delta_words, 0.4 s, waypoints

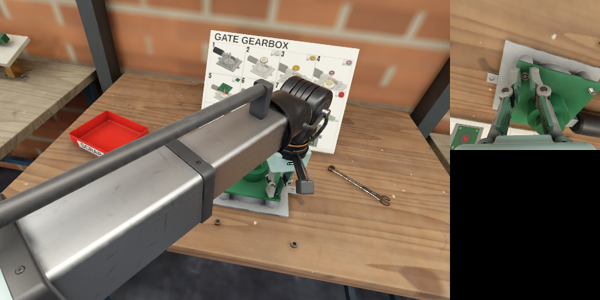R 144 446 362, 0 100 0, -98 0 -17, 12. Base. Camera 512, 4 68 74, 100 -6 0

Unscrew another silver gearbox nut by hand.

R up 1 ccw 62 close 12 B500500500
